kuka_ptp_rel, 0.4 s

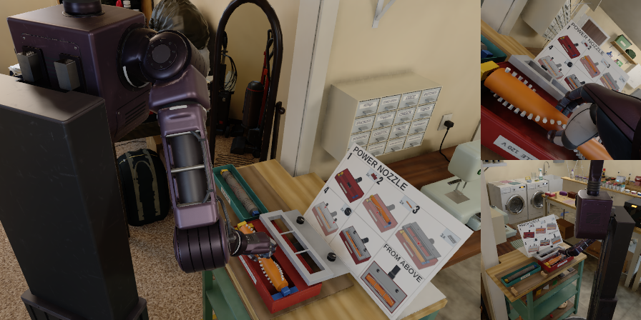R joints -39 26 -16 96 -62 -51 117, 210 -320 69, 26 -20 -94, 66 -67 33, 27, tips 11 20 104, 20 59 105, 5 59 105, -9 36 47, -18 35 43. Torso joints 934. Base. Camera -481 -496 854, 78 29 -56, 37 -93 4

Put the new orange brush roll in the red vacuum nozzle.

PTP_REL {A1 -0.04, A2 0.11, A3 -0.11, A4 0.43, A5 2.01, A6 0.14, A7 -1.59}
GRIP(11.6)
SET_thumb({thumb_x 0.6, thumb_y -4.9, thumb_z 3.6})
SET_index({index_x -0.2, index_y 1.7, index_z 1.3})
SET_middle({middle_x 0.7, middle_y 2.4, middle_z 1.3})
